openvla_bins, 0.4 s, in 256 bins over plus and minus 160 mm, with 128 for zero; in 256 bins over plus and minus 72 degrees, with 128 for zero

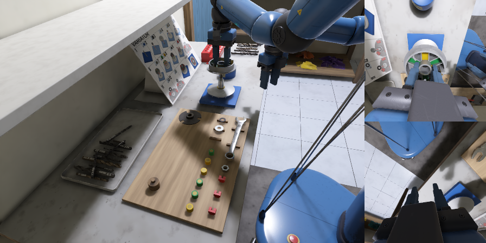R 329 -146 860, 9 78 62, -88 35 -31, 39. L 154 -233 884, 9 78 62, 86 24 -44, 32. Base. Camera 544, -9 -78 -62

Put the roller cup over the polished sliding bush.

128 128 128 128 128 128 107 128 130 130 128 127 128 52 128 128 128
